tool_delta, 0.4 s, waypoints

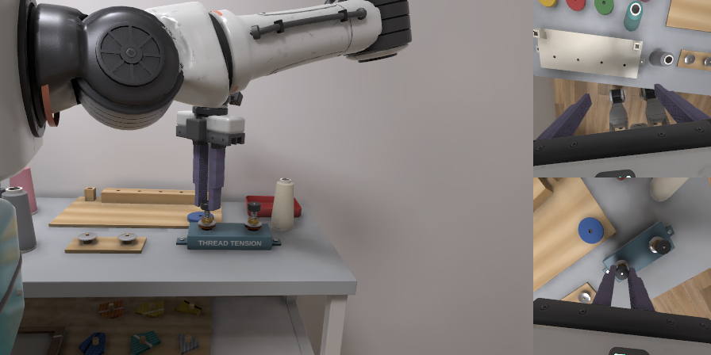R -98 231 719, 0 100 0, 81 0 -58, 24. L -520 109 557, 0 100 0, 93 0 38, 128. Base. Camera 316, 2 24 97, 100 -6 0

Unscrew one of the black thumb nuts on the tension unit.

R500500499500500393511 L500500500 B500500500
